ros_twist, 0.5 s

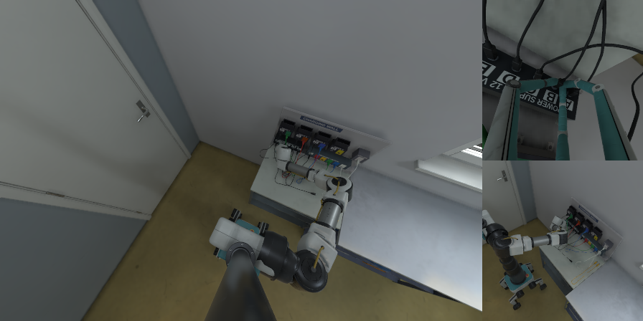R 739 6 830, 61 12 -78, -9 99 8, 4, tips 0 -16 197, 2 3 199, -4 3 200. Base. Camera 37 20 1938, 38 18 -91, 41 -91 0

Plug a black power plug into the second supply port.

twist: {linear: {x: 0.001, y: -0.001, z: 0.004}, angular: {x: 0.01, y: 0.00, z: 0.01}}
gripper: {position: 0.085}
thumb: {thumb_x: 0.000, thumb_y: 0.027, thumb_z: -0.018}
index: {index_x: -0.027, index_y: -0.016, index_z: -0.034}
middle: {middle_x: 0.026, middle_y: -0.016, middle_z: -0.036}
cmd_vel: {linear: {x: 0.000, y: 0.000}, angular: {z: 0.000}}
